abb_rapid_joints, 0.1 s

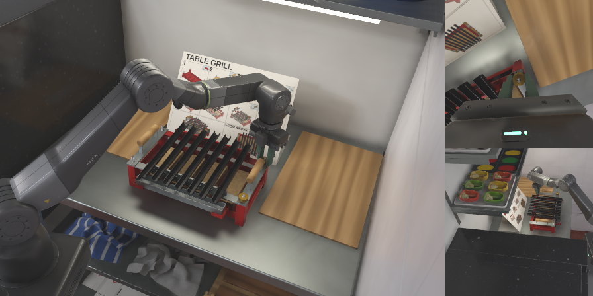R joints 48 64 34 0 82 -12, 493 -574 112, 0 0 -100, -58 -82 1, 25. Torso joints 470. Base. Camera -566 -554 982, 78 8 -62, 15 -99 6
MoveAbsJ [47.7,63.6,34.3,-0.4,81.9,-12.2], vmax, fine, tool0;
g_MoveTo 25.1;
Set_torso [470.2];
Set_base [0.0,0.0,0.0];

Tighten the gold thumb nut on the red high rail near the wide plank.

MoveAbsJ [47.8,63.2,35.0,-0.1,81.3,15.6], vmax, fine, tool0;
g_MoveTo 0.0;
Set_base [0.1,-0.1,0.0];
